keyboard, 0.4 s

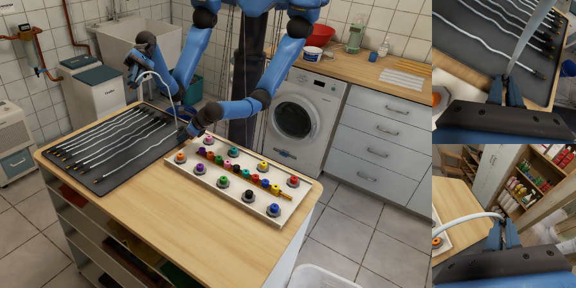R -257 487 986, -5 33 -94, -72 -66 -20, 13. L -109 780 1089, -58 76 29, 31 -12 94, 13. Base. Camera 820, 3 60 80, 100 -5 0

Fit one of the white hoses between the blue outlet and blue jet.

R> x13 L> a1 x13
